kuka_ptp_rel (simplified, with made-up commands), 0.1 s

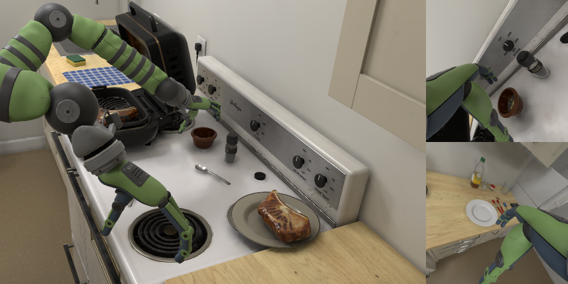R joints -52 36 -34 79 -18 44 32, 691 3 326, 0 0 -100, 100 0 0, 118, tips 15 -28 141, 23 110 144, 6 110 144. L joints 65 28 23 91 -116 33 82, 494 860 110, -12 43 -90, -67 -70 -25, 118, tips 12 29 140, 24 -114 143, 6 -115 144. Torso joints 531. Camera 956 -547 853, -24 84 -48, 95 31 7

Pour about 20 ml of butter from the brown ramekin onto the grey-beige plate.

L: PTP_REL {A1 0.00, A2 0.12, A3 -0.07, A4 -0.10, A5 -0.13, A6 -0.05, A7 0.09}
L: GRIP(117.9)
